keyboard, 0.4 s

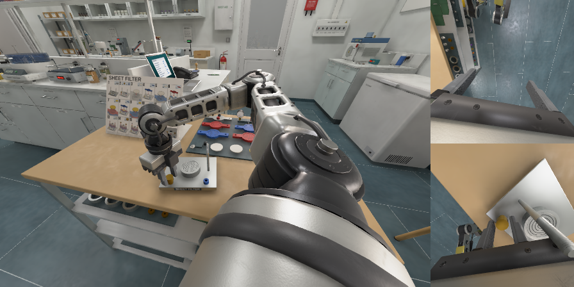R -150 365 313, 1 100 0, 50 0 87, 32. L -429 40 -113, 0 100 0, -47 0 -88, 110. Base. Head -62 36. Camera 1211, 0 59 81, 100 0 0

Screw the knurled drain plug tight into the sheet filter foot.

R> e21 x32
